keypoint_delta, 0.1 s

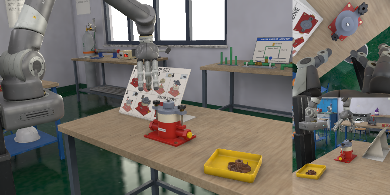R -1 239 1286, 1 100 0, -2 0 -100, 58, tips 0 -41 175, 30 114 166, 0 39 178, -30 114 166. Base. Camera 484, -1 23 97, 100 5 0

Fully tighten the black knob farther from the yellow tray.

R479482477498501504498500495t500499500i500510492m500501500r500505496 B500500500
